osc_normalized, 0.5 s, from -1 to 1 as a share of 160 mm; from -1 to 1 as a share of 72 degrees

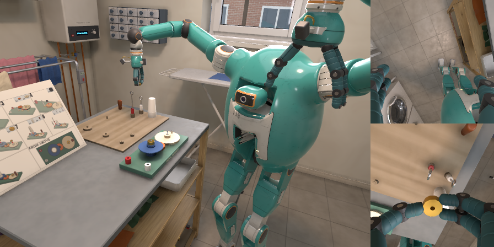R 293 -561 189, -1 4 -100, -68 -74 -2, 20, tips 0 -20 129, 12 17 131, -12 17 131. L 395 279 405, 0 0 -100, 0 -100 0, 126, tips 0 75 145, 12 -74 147, -12 -74 147. Base. Camera 899 482 540, -61 -67 -42, -76 65 5

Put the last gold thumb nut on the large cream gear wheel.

[0.043, 0.325, -0.002, -0.002, -0.016, 0.276, 0.91, 0.000, 0.000, 0.000, 0.000, 0.000, 0.000, 0.000, 0.000, 0.000, 0.000, 0.000, 0.000, 0.000, 0.000, 0.000, -1.00, 0.000, 0.000, 0.000, 0.000, 0.000, 0.000, 0.000, 0.000, 0.000, 0.000, 0.000, 0.000]
